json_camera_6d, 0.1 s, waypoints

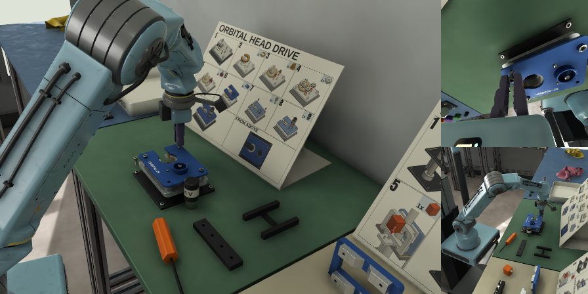R -94 -18 908, -5 85 52, 34 50 -80, 9. Base. Camera 542, 5 -85 -52
{"arm": {"position": [-0.094, -0.018, 0.908], "rotation": [0.939, -0.137, 0.316, 0.341, 0.501, -0.795], "gripper": 0.009}, "base": [0.000, 0.000, 0.000]}

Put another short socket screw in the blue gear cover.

{"arm": {"position": [-0.094, -0.013, 0.912], "rotation": [0.939, -0.137, 0.316, 0.341, 0.501, -0.795], "gripper": 0.000}, "base": [0.000, 0.000, 0.000]}
